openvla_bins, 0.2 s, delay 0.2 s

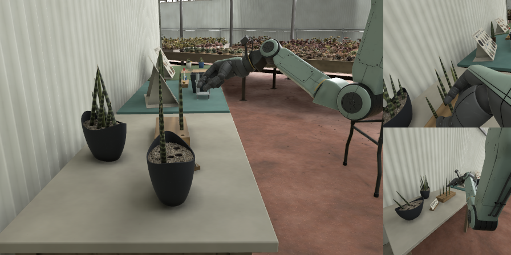R 44 -152 1194, -74 67 -11, -40 -29 87, 17, tips 19 31 148, 20 81 150, 8 53 90, -14 48 80. Base. Camera 437, -2 -96 -29

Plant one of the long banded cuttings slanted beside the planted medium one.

115 135 152 125 135 131 36 128 128 128 128 128 128 128 128 128 128 128 128 128 128 128
